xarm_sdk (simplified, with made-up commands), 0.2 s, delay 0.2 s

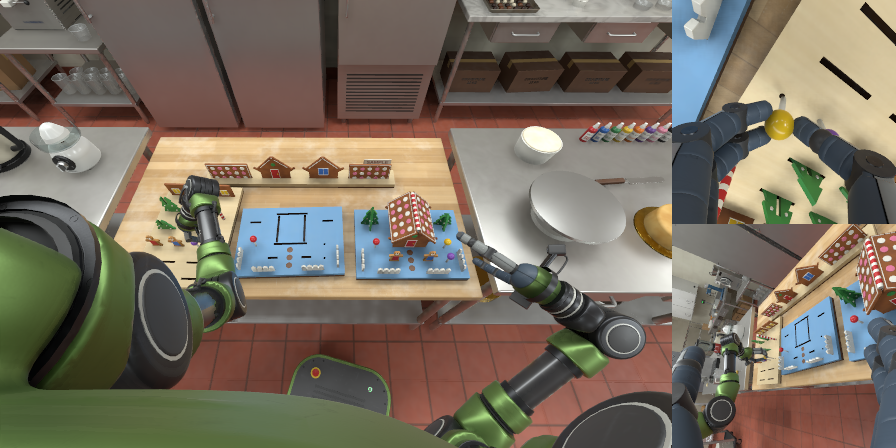R 417 -191 1269, 57 74 -36, 22 -56 -80, 126, tips 0 -75 146, 12 74 147, -12 74 147. L 421 561 941, -1 1 -100, -68 73 1, 15, tips 0 15 144, 12 -18 146, -12 -17 146. Base. Camera 98 19 1795, 49 13 -86, 26 -97 0
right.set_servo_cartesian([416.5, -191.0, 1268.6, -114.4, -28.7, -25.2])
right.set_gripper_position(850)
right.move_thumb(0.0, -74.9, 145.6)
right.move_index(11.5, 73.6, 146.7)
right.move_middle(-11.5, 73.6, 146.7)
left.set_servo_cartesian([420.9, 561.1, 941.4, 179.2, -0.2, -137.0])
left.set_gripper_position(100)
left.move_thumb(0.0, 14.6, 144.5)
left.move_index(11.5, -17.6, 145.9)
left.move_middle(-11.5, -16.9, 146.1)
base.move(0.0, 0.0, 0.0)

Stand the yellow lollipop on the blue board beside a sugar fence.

right.set_servo_cartesian([416.4, -190.8, 1268.7, -114.5, -28.7, -25.2])
right.move_thumb(0.0, -74.8, 145.6)
left.set_servo_cartesian([429.1, 499.4, 979.7, 179.8, -0.8, -140.9])
left.set_gripper_position(1)
left.move_thumb(0.0, 0.5, 138.5)
left.move_index(11.5, -6.0, 142.1)
left.move_middle(-11.5, -5.2, 141.5)
